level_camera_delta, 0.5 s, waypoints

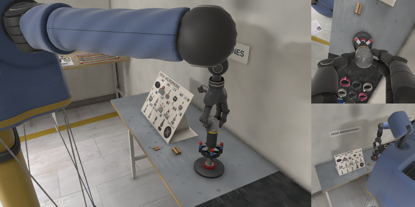R 230 554 888, 1 100 2, 77 -2 63, 37, tips 0 -30 176, 15 29 178, -15 29 177. Base. Camera 797, -1 45 89, 100 3 0

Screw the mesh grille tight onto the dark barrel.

R500501500500500500511t500495500i500505500m500505500 B500500500
